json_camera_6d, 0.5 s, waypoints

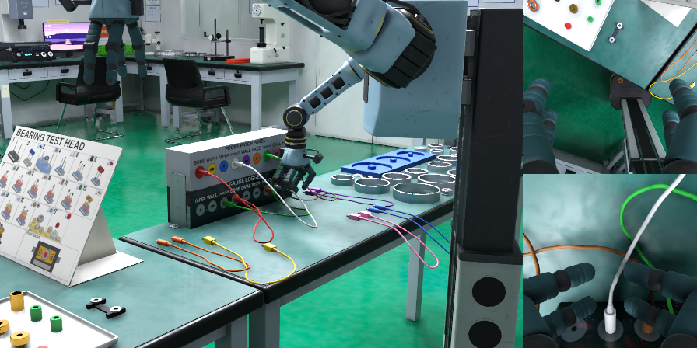R 96 53 1882, -1 97 24, -65 18 -73, 22, tips 19 -20 109, 19 19 109, -19 21 110, -19 -21 110. L -238 -168 1087, 0 97 24, 20 -23 95, 112, tips 19 66 131, 19 -66 131, -19 -66 131, -19 66 131. Base. Camera 538, 0 -97 -24
{"right": {"position": [0.096, 0.053, 1.882], "rotation": [0.756, 0.166, -0.633, -0.654, 0.179, -0.735], "gripper": 0.022, "thumb": [0.019, -0.020, 0.109], "index": [0.019, 0.019, 0.109], "middle": [-0.019, 0.021, 0.110], "ring": [-0.019, -0.021, 0.110]}, "left": {"position": [-0.238, -0.168, 1.087], "rotation": [-0.980, -0.047, 0.195, 0.200, -0.230, 0.952], "gripper": 0.112, "thumb": [0.019, 0.066, 0.131], "index": [0.019, -0.066, 0.131], "middle": [-0.019, -0.066, 0.131], "ring": [-0.019, 0.066, 0.131]}, "base": [0.000, 0.000, 0.000]}

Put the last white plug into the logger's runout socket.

{"right": {"position": [0.130, -0.056, 1.827], "rotation": [0.756, 0.161, -0.635, -0.654, 0.176, -0.735], "gripper": 0.025, "thumb": [0.019, -0.020, 0.109], "index": [0.019, 0.020, 0.109], "middle": [-0.019, 0.021, 0.109], "ring": [-0.019, -0.021, 0.110]}, "left": {"position": [-0.238, -0.168, 1.086], "rotation": [-0.980, -0.048, 0.194, 0.200, -0.232, 0.952], "gripper": 0.112, "thumb": [0.019, 0.066, 0.131], "index": [0.019, -0.066, 0.131], "middle": [-0.019, -0.066, 0.131], "ring": [-0.019, 0.066, 0.131]}, "base": [0.000, 0.000, -0.001]}
